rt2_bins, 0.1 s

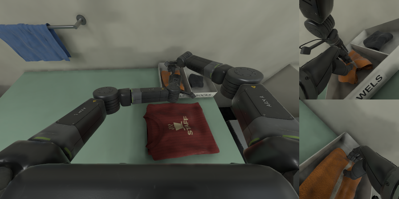R 697 -169 26, 3 0 -100, 98 22 2, 44, tips 14 20 124, 21 77 125, 4 80 125, -13 76 122, -27 76 109. L 554 -185 55, 46 -14 -87, -83 26 -48, 2, tips 17 -41 122, 20 -59 126, 5 -57 125, -13 -53 122, -28 -54 109. Base. Head 0 54. Camera 83 -1 575, 55 0 -84, 0 -100 0

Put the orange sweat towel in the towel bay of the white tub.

0 128 128 128 128 128 128 233 128 130 127 128 127 128 128 126 128 128 126 128 128 127 128 128 128 128 128 128 128 255 128 128 128 128 128 128 128 128 128 128 128 128 128 128 128 128 128 128 128 128
